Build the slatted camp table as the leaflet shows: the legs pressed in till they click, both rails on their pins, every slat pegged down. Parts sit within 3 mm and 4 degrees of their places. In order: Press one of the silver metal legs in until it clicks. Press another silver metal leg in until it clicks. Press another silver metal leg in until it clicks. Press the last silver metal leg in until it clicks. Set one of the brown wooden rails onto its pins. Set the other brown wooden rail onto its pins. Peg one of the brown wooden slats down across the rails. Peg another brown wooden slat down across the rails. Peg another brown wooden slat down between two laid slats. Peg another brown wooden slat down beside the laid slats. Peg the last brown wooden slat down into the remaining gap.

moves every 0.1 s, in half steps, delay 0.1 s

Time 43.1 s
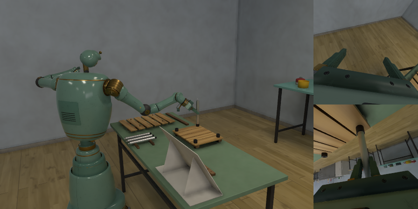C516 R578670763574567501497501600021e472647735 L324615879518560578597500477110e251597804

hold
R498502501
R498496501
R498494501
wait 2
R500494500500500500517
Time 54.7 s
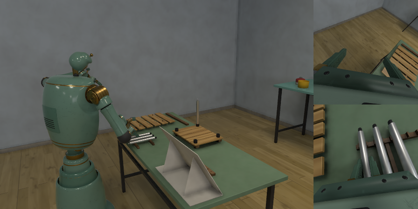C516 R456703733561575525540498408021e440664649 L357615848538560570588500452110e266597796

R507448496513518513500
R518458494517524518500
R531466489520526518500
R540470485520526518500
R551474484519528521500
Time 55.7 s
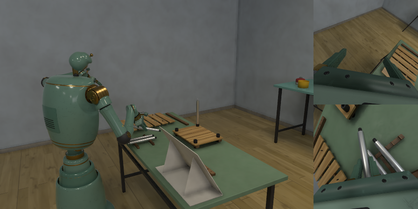C516 R475686728545584528493535407021e440664645 L357615848538560570588500452110e266597796

R558478489519528521500
R558478489519528521500
R558478491521528520500
R559478493521526520500
R555478495521526520500
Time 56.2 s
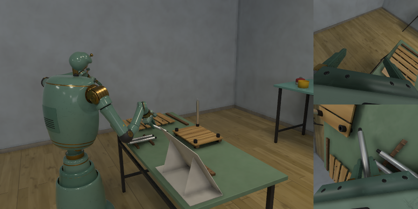C516 R490681725537586534463547420021e444662646 L357615848538560570588500452110e266597796

R555478495519528521500
R553476499519528521500
R551478500521526520500
R549478501521526520500
R549478501521528520500
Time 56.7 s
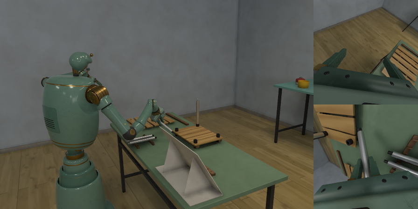C516 R504675725530586542436550442021e449659649 L357615848538560570588500452110e266597796

R547478505519528521500
R545478508521528520500
R543476509521526520500
R541476510521526520500
R539476511519528521500e514488531
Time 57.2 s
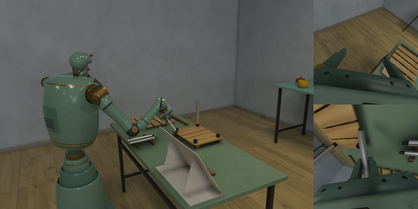C516 R516670727525582551416544469021e453656655 L357615848538560570588500452110e266597796

R539478514519528521500e511488533
R535478516521528520500
R532476518521528520500
R528478520521528520500
R527478521521526520500
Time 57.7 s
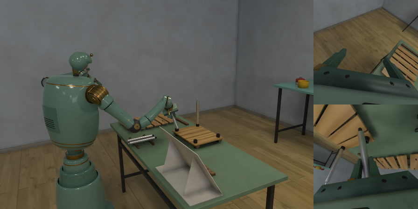C516 R526665731524577559404530500021e457652663 L357615848538560570588500452110e266597796

R525480522521526520500
R523480526521528520500
R517484529521528520500
R513488530518526519500
R508496525514520515500
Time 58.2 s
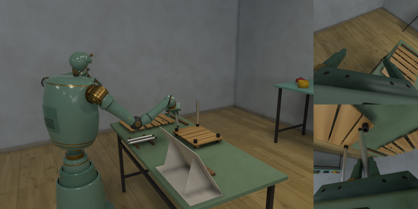C516 R531661738526570567404509527021e458649670 L357615848538560570588500452110e266597796

R504502519510512508500
R502504511508506505500
R500502504504504502500
hold
hold
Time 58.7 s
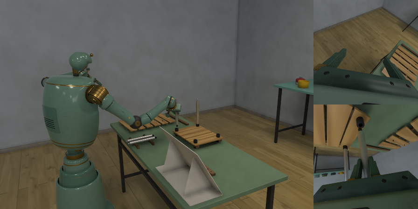C516 R532661742527567569407501536021e457649673 L357615848538560570588500452110e266597796

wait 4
R499498498
hold
hold
R498508501500500504500
R498516504501500506500
R500514504
R501508502
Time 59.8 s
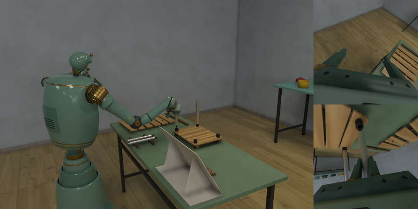C516 R532663743525567569407498536021e457649673 L357615848538560570588500452110e266597796

R499508498
R499512498
R499518498
R499522498
R499522498
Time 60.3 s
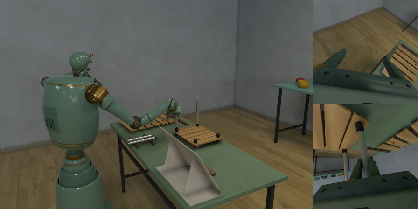C516 R532667743525567569407498536021e457650673 L357615848538560570588500452110e266597796

R499518498
R499514498
R497514499
hold
hold
R500504500
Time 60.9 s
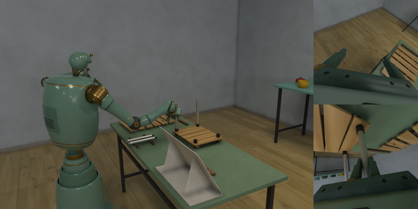C516 R532670743526567570407498536021e456651673 L356615848538560570588500452110e266597796

R500498500
R499496498498500501500
Re498498508
hold
hold
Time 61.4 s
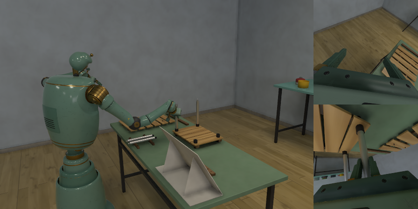C516 R532670743526567569407498536021e456651673 L357615848538560570588500452110e266597796

R499496498498500501517
hold
hold
hold
R500500500
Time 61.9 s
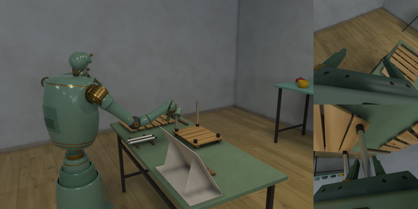C516 R532669743525568569407498536038e456650674 L357615848538560570588500452110e266597796

hold
R498498497
R493496484493496492500
R488494468485490486500
R485492460477484481500
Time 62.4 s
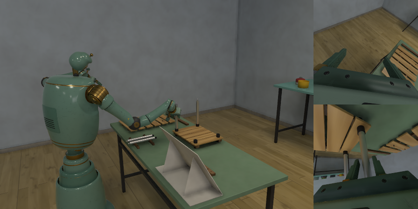C516 R531669740526569567406503534038e456651673 L357616848538560570588500452110e266597796

R487492459473482479500
R488494465472480477500
R488498472472480477500
R488498479473480479500
R487500482473480479500
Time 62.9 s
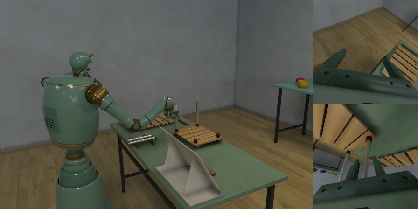C516 R528667732531578555405527514038e456652666 L357615848538560570588500452110e266597796

R484502484472478480500
R481504488473478481500
R479504489474478480500e497506490
R475506489474478480500
R473506490473478481500
